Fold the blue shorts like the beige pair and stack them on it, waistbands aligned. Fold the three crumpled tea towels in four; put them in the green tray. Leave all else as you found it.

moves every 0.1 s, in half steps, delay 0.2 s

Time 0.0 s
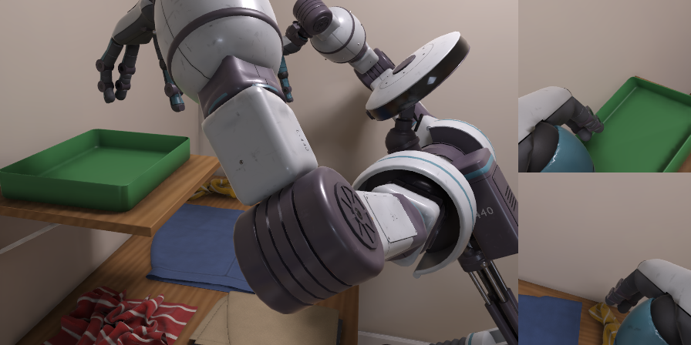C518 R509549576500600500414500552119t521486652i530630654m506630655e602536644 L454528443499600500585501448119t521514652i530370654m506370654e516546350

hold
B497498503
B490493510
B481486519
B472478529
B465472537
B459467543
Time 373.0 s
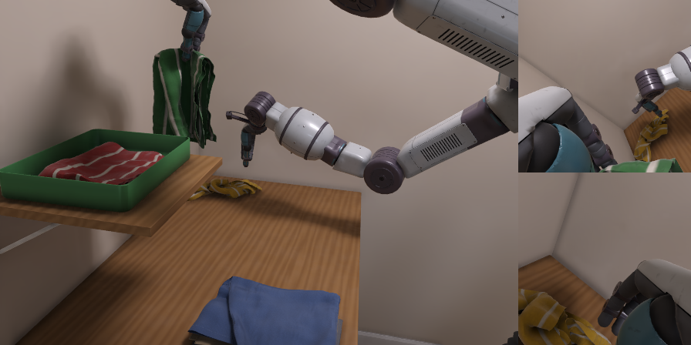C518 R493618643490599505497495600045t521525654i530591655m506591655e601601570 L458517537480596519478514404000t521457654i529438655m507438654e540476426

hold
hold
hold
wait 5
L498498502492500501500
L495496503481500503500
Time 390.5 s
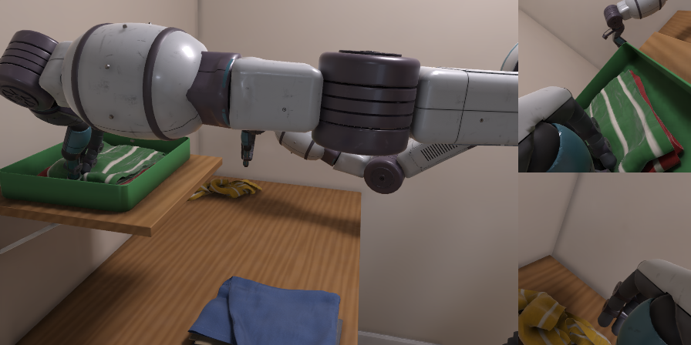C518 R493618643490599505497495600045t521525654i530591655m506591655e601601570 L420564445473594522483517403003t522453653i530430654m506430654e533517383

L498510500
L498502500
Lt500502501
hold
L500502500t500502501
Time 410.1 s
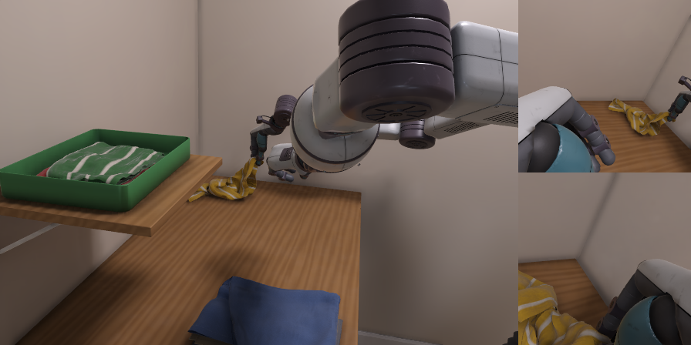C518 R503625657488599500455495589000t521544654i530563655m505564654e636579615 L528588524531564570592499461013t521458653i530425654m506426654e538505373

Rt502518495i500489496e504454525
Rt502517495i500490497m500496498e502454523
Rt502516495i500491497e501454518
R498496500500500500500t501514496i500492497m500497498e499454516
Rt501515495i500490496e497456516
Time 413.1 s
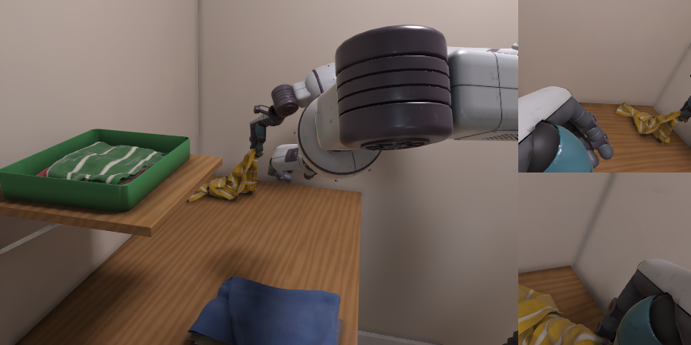C518 R503616654489599500460495591000t521543655i531562655m505565655e630526627 L528589524524564573595500470030t521467653i530417654m506417655e538512371

R502458478500508498500t501512497 L508504501500488500500e498536500
R500454476498508498500 L508504503500486500500e497536504
R499452471498508498500t501514496i499493497 L506504503500484500500
R499448471500508498500t501513496 L505500505500486500500
R501450470500508498500 L507506505500486500500
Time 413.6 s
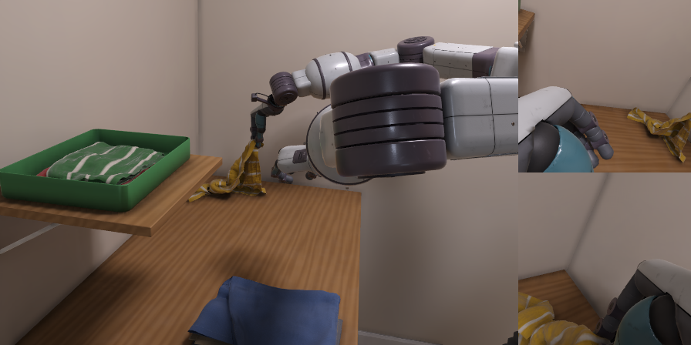C518 R503604648490599501466496594000t521543655i531562655m505565655e630522628 L529589525514564575598500481030t521467653i530417654m506417655e537521371

R501448470500510498500i499494498 L507504505500484502500
R501450468498510498500t501513497e490476496 L507502505500484502500e495532517
R502450466498508498500t502514496e491474494 L509504508500486500500e497540516
R502450466500508498500e491478494 L507504505500486500500e497542516
R500446465500510498500e487480494 L505502507500484500500e497540518
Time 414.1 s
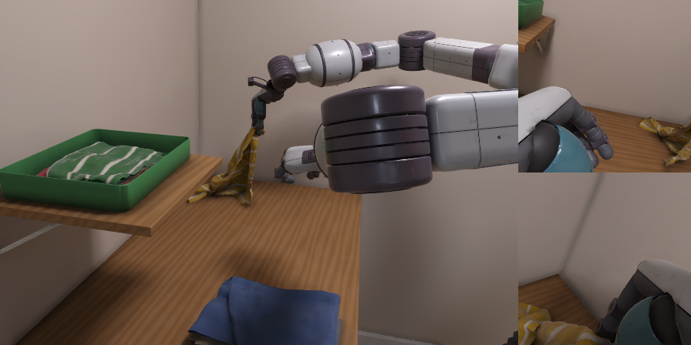C518 R503591640491600501474496597000t520543654i530562655m505564655e629517627 L531590526504564576600500495030t521467653i530417654m506417655e536527375

R502450466499512496500t502514496i500492497m501496498e485480491 L507506507500484500500
R502446464498512498500t502516496i500491497e483476491 L507502509502486500500e498540522
R503448460496514497500t502517495i499490496m501495498 L507504507500486500500e500546522
R503446456496516497500t502519494i499490496 L507506507500486500500e500548526
R502438452498516498500t502520493i498488495m500494497e478468486 L507500509500484502500e499542530
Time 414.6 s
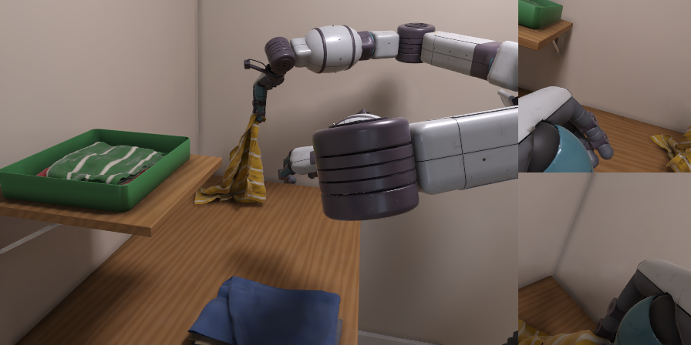C518 R504577631492600502484497599000t521543654i531562655m506564655e626511625 L532591528494564577600500509030t521467653i530417654m506417655e535537380

R506442450498516498500t502519494e478464484 L507506509500484502500e501544531
R507442448496516497500e478466484 L509506510500486502500e503544531
R507442448496516497500e476472484 L509506510500486500500e503544531
R507442448496516497500i500487495e475474482 L509506510500484500500e504544535
R505444448498516498500e475474482 L506504511500484500500e502536537
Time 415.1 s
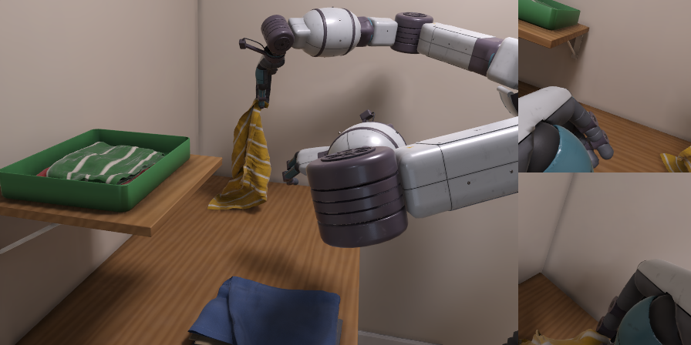C518 R505563619493600500497499600000t520544654i529564655m505564655e621503622 L533592530484564575598500521030t521467653i530417654m506417655e536548387

R507444448496516497500e473472479 L507502509500486500500
R507450446496516497500e477462478 L507506509500486500500
R506448450496516497500e480440472 L506504511500484502500e506538539
R508452453498516498500e481428466 L508506512500484502500e511550540
R508454455498516498500e486426465 L509506510500484500500e514548539
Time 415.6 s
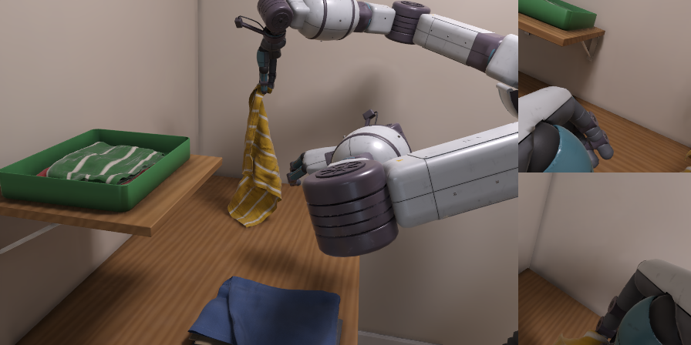C518 R507547604494600499513502599000t520544654i529564655m505564655e615496617 L535593532473564572594500535030t521467653i530417654m506417655e536556396

R507458457496516499500e488434465 L507502509502486500500e512542535
R507462461496518499500e487442467 L509504510502486502500e514542535
R508466465496518499500e489448468 L507504509500486502500e515540533
R508464465496518499500e491450468 L506502511500488500500e517538533
R508468465496516499500e489462472 L507504509502488500500e517538529
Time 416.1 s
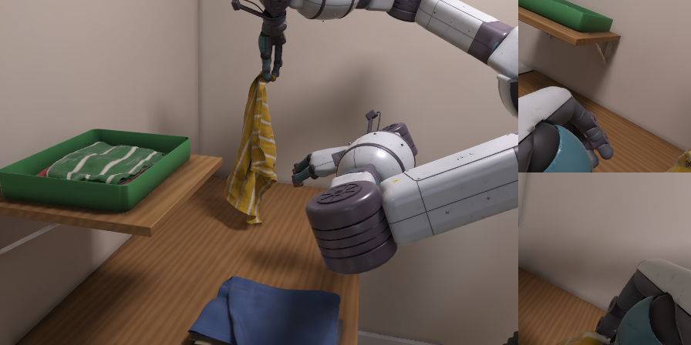C518 R509537593495600497529504596000t520544654i529563655m505564655e611478609 L536594534464564568588500547030t521467653i530417654m506417655e539569405

R508470465496516499500t503518495i500488496m501495498e489466472 L507504507502488502500e517540529
R506468466496518499500t503513497i500491497m501497499e491460468 L505504507502488502500e519538530
R506468466496518499500t502512497i500492497e491464470 L507502509502488502500e521536532
R508470467496518499500e491476478 L507502509500488502500e521534532
R509474469496518499500i499494498e494476477 L507504509500488500500e521534532
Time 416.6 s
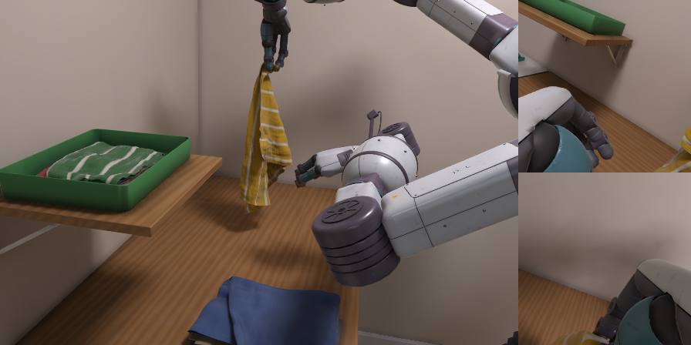C518 R511528584494600495544507589000t520544655i530563655m506564655e609467601 L537595536456563564582500557030t521467653i530417654m506417655e544579413

R509478473498516500500e497466471 L505504509502488500500e524536528
R506478475498516500500e496468473 L505502509502488502500e530542527
R504480474498514500500i500493497 L510498514502492502500e556576528
R505486483496510499500i500494498 L510496516504496501500e591614526
R504490487498508500500 L503502505502492500500e614626523
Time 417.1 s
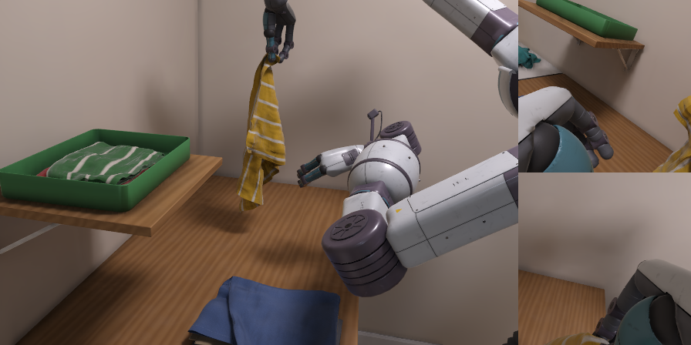C518 R513522577493600494556509582000t520543655i530562655m506564655e608459594 L538596538450562560576500564030t521467653i530417654m506417655e550588421

R506486487498510500500 L500504498500490502500e586584521
R507486485498512500500t502512497 L502504498501490504500
R505492485498510500500 L502502500501492504500e520516515
R502496486498508500500 L500502502502494502500e524520516
R502494490498508500500 L501502504502494500500e528522517
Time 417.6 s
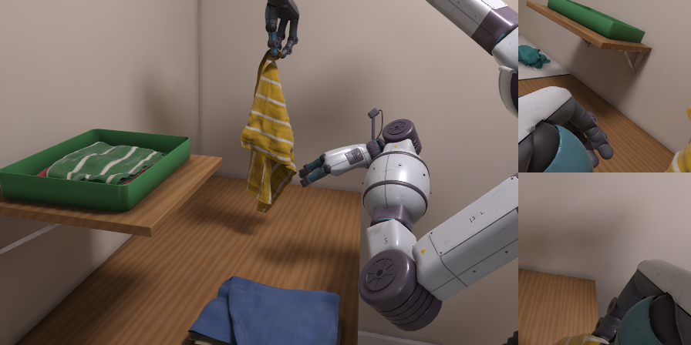C518 R515518572492599492565511575000t520544655i530563655m506564655e607457592 L540596539445562556571500570030t521467653i530417654m506417655e570610427

R503492492498508500500 L501500504e526518516
R503494492498506500500e501490492 L503498505500496502500e522514512
R501498494e502486490 Le516510511
R501496496e503488492
R500502498500502500500
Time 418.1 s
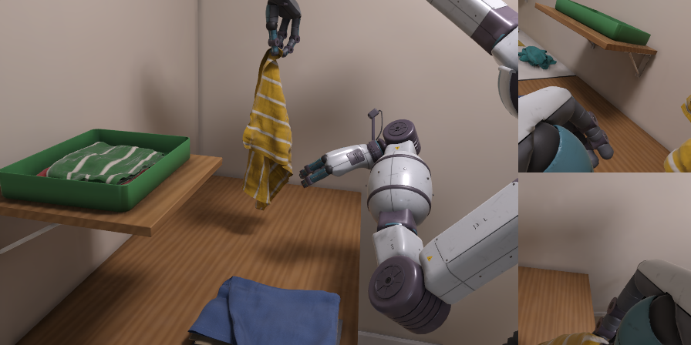C518 R515517569492599491570512571000t520544655i531563655m506564655e606457591 L540597540443562554568500573030t521467653i530417654m506417655e576615431

hold
hold
hold
hold
hold
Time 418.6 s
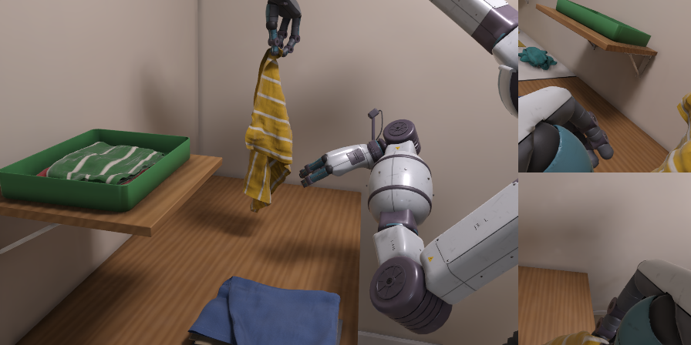C518 R515517569491599491570512570000t520544655i531563655m506564655e607455590 L540597540442561554568500573030t521467653i530417654m506417655e577616431

R500498500 L502498500
R500498500
hold
hold
hold
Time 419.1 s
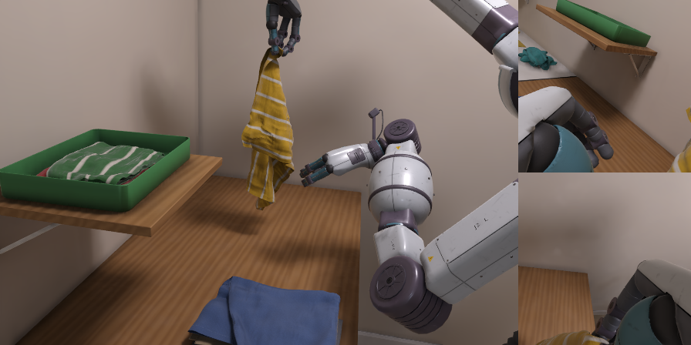C518 R515517569491599491570512570000t520544655i531563655m506564655e607455590 L540596540442561554568500573030t521467653i530417654m506417655e577616431

hold
hold
hold
hold
hold
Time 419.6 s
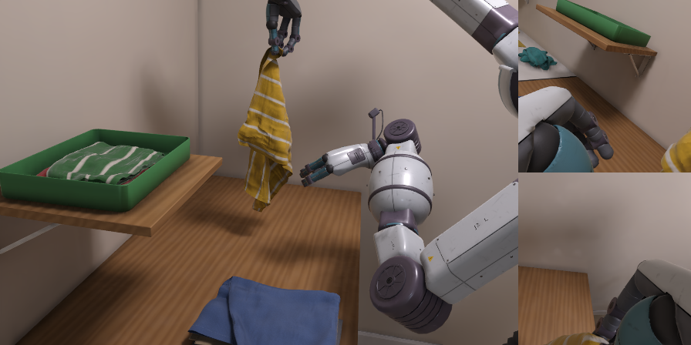C518 R515517569491599491570512570000t520544655i531563655m506564655e607455590 L540596540442561554568500573030t521467653i530417654m506417655e577616431

hold
hold
hold
hold
hold
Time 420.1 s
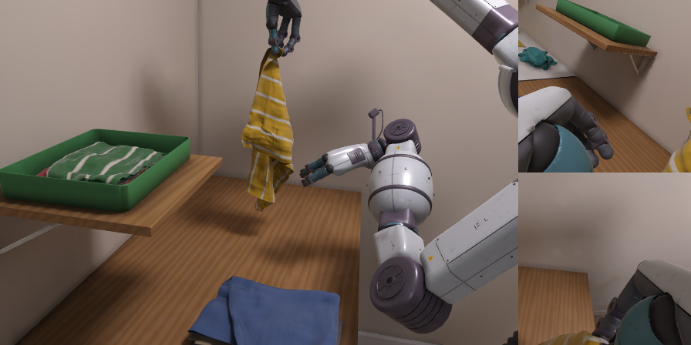C518 R515517569491599491570512570000t520544655i531563655m506564655e607455590 L540596540442561554568500573030t521467653i530417654m506417655e577616431

hold
hold
hold
hold
hold
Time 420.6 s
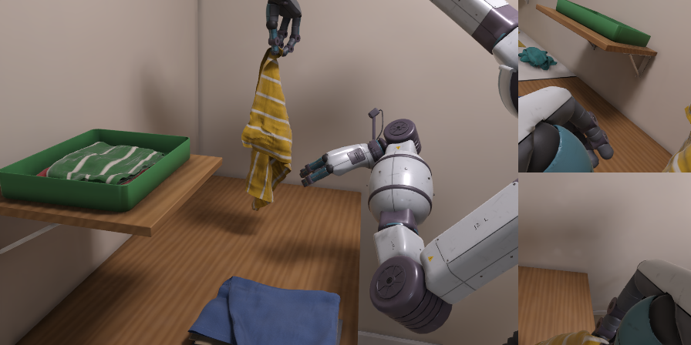C518 R515517569491599491570512570000t520544655i530563655m506564655e607455590 L540596540442561554568500573030t521467653i530417654m506417655e577616431

hold
hold
hold
hold
hold
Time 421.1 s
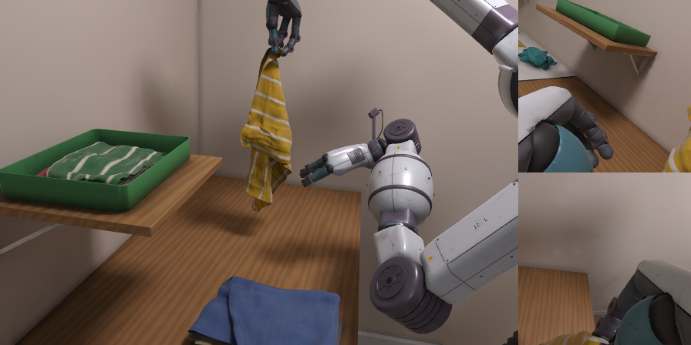C518 R515517569491599491570512570000t520544655i531563655m506564655e607455590 L540596540442561554568500573030t521467653i530417654m506417655e577616431

hold
hold
hold
hold
hold
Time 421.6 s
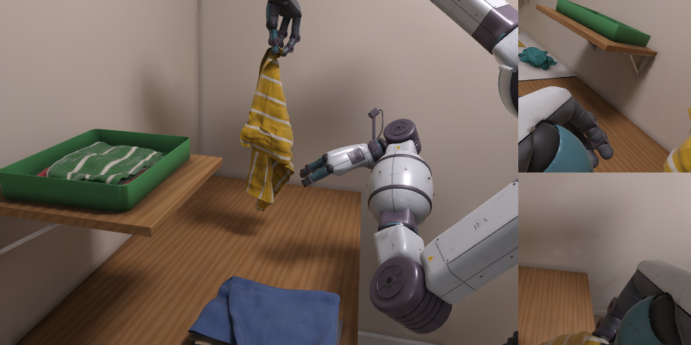C518 R515517569491599491570512570000t520544655i531563655m506564655e607455590 L540596540442561554568500573030t521467653i530417654m506417655e577616431

hold
hold
hold
hold
hold
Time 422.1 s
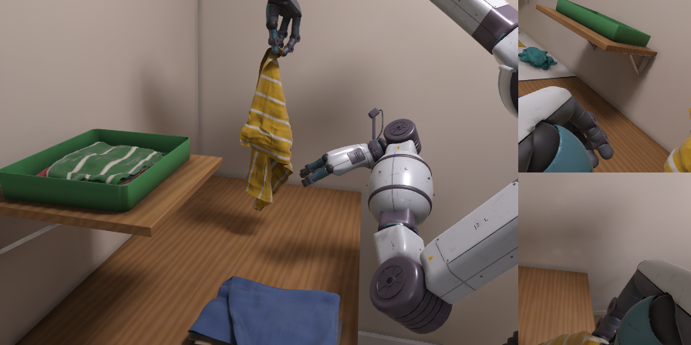C518 R515517569491599491570512570000t520544655i531563655m506564655e607455590 L540596540442561554568500573030t521467653i530417654m506417655e577616431

hold
hold
hold
hold
hold
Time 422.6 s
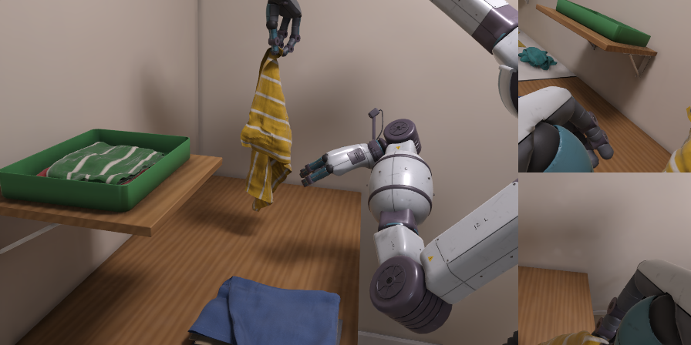C518 R515517569491599491570512570000t520544655i531563655m506564655e607455590 L540596540442561554568500573030t521467653i530417654m506417655e577616431

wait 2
R500500500500496500500 L498500500t500503500i500498500m500498500
R500500500500492500500 L498500498i500497500m500497500
R500498502502490500500 L498500498500502500500
R500498502502488500500 L498500498500504500500
R500500502500486500500 L497498495500504500500
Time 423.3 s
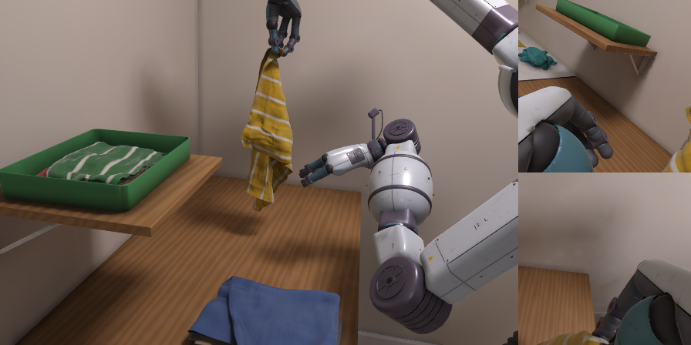C518 R515517569492599491568512572000t520544655i531563655m506564655e607455590 L540596540442561554568500573033t521469653i530415654m506415655e577616431

R498500502500482500500 L497498495500506500500
R497500504502480500500 L496498497500506500500
R497498504502478500500 L497500495500506500500
R499498504502476500500 L495500493500506500500
R499498504502474500500e515496509 L495500493500508500500
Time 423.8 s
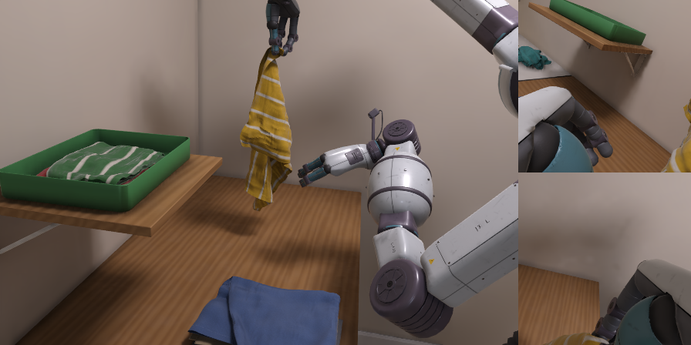C518 R515517570493599491557511581000t520544655i531563655m506564655e608455591 L539596539445561556571500570036t521470653i530414655m506414655e576616428

R498500502502470500500 L495498495500508500500
R498500502502468500500 L495500493500510500500
R497500504502466500500 L495500493500510500500
R497498504502464500500 L493500493502510500500
R497498504502464500500e522500516 L493498493502510500500
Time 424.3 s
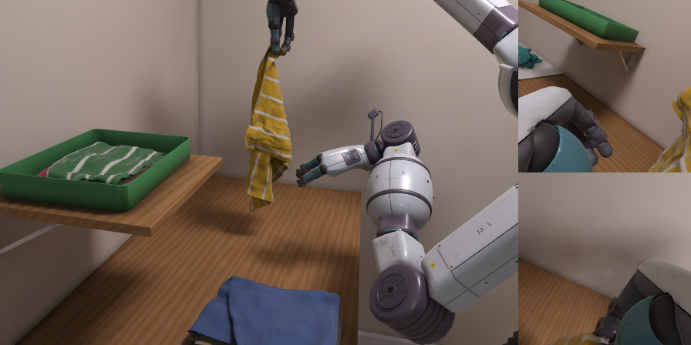C518 R514516571496600491535510593000t520544655i531563655m506564655e612455594 L538596538449562560576500565036t521470653i530414655m506414655e575615423

R497500504502464500500 L493500493500510498500
R497498504502464500500 L493498493500510500500
R499498504500464500500 L493498493500510500500
R500500502500464500500e527504521 L493498493500510500500
R498500502502464500500 L493498495500512500500
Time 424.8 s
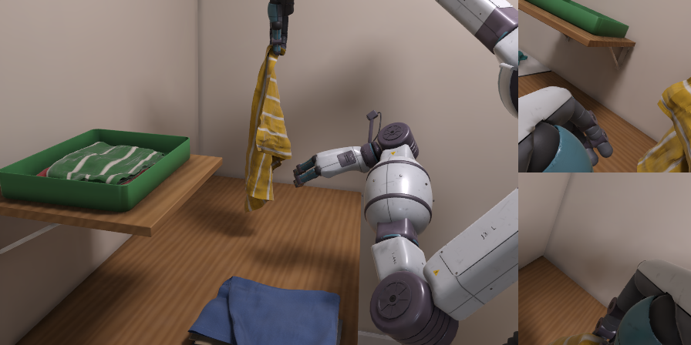C518 R514516571499600492502508600000t520544655i531563655m506564655e617456599 L536596536455561565582500557036t521470653i530414655m506414655e574615416

R498498500502464500500t502513496i499493497 L491500492500510500500
R498500502502464500500t502512497 L493500493500510500500
R500500502502462502500 L493500495500510500500
R500500502500462502500e523526530 L493498495500512500500e489488470
R500500502500464500500e518538536 L493498495502512500500e489488468
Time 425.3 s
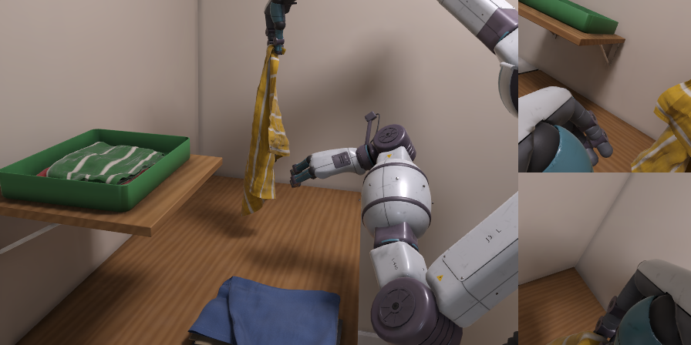C518 R513516572502600494469506595000t521544654i530564655m506564655e623458604 L535595534461562569587500549036t521470653i530414655m506414655e572614409

R498500502500464500500 L493498493502510500500
R498500500500464502500 L491500492500510500500
R500498500500464502500 L491498492500510500500
R500498500498464500500 L493500493502510500500
R500500500498464500500 L495500495502510500500
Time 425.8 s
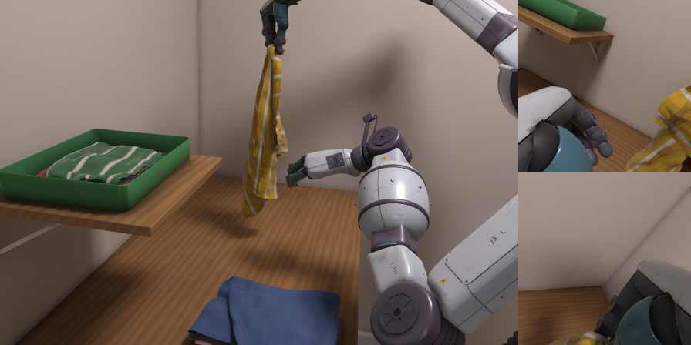C518 R513516572504600496439505579000t521545654i530564655m506564655e628466612 L533595533468561572591500541036t521470653i530414655m506414655e570611402

R500500502500464502500e523520520 L491498494500510500500
R500498500500462502500 L491498494500510500500
R500498500500462500500 L493498495502510500500
R500500500500464500500 L493500495502512500500
R498500500500464502500e518518515 L493498495500512500500
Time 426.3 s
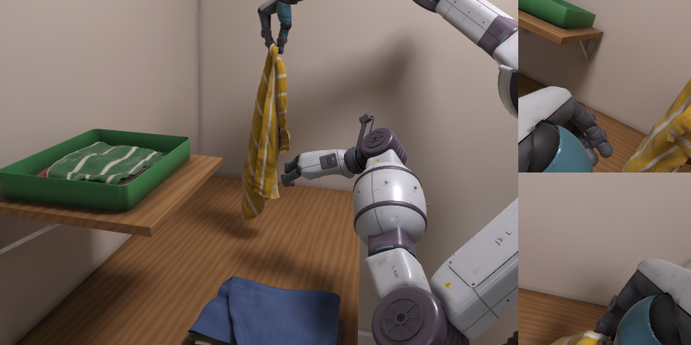C518 R513516572504600497416505554000t521545654i530564655m506564655e633471617 L531595532475561575595500532036t521470653i530414655m506414655e569609395

R498500500500464502500 L491498494500510500500
R500500500500464500500 L493498495502510500500
R502502500498464500500 L492500497502510500500e490484474
R500500500498462500500 L492498497500510500500e490482476
R500498500500462500500 L492498497500510500500e493486479
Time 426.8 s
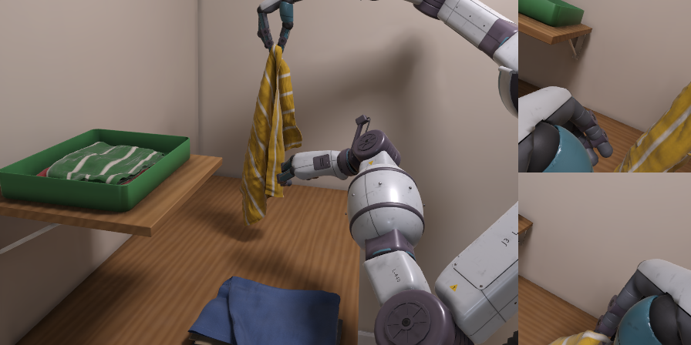C518 R513516572505600500403505523000t521545654i530564655m506564655e637477621 L529594531482560578597500523036t521470653i530414655m506414655e568606388

R500498500500464498500 L494500497500510498500e495490479
R500500498498464498500 L495502495500510498500
R498500498498464498500 L492498497502508500500
R500500498500464498500e496508501 L492498497502508500500
R500500498500464498500t501512496i499491497 L494500497502510500500
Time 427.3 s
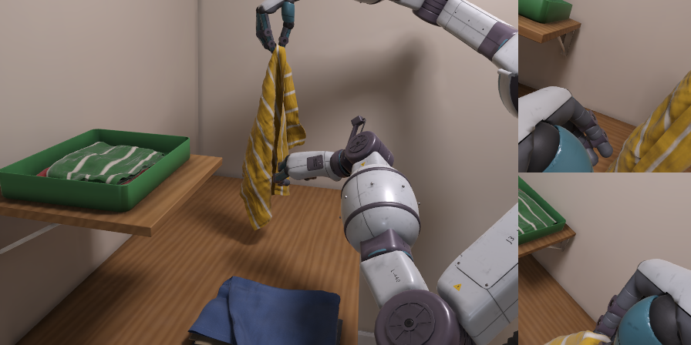C518 R513515572505600502401505489000t522545654i530564655m506564655e637481623 L528594530489560579599499514036t521470653i530414655m506414655e566602383

R502498498500462500500 L494498497500510500500
R500500498500462500500t500511497 L494498497500510500500
R500500498500464498500 L494498497500508500500
R500502498500466498500 L494500497502508500500
R503500496500466498500e483504495 L492500497502508500500e495482483
